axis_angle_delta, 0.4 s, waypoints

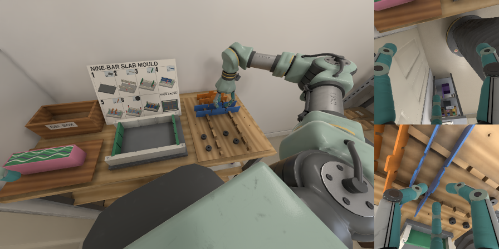R 459 -440 99, 0 0 -100, -95 31 0, 39, tips 0 -27 147, 24 14 147, -24 13 147. L 315 301 299, 0 0 -100, 0 -100 0, 142, tips 0 82 147, 71 -41 147, -71 -41 147. Base. Head -28 50. Camera 92 -37 541, 56 -30 -77, -47 -88 0

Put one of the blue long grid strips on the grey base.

right position: 0.0 0.1 -1.0; rotation: 0.15 0.16 -0.97 0.1; gripper: 2.9; thumb: 0.0 0.6 0.0; index: -0.4 -0.3 0.0; middle: 0.5 -0.2 0.0
left position: 0.0 0.0 0.0
base: 0.0 0.0 0.0
